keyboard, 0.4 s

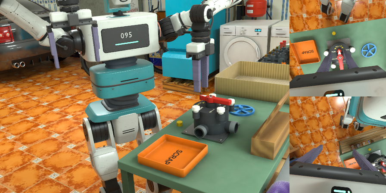R -247 220 1021, 0 100 0, 92 0 40, 128. L 181 357 1065, -1 100 0, 59 1 80, 48. Camera 528, -2 34 94, 100 7 0

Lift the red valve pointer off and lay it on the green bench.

L> d29 f25 s15
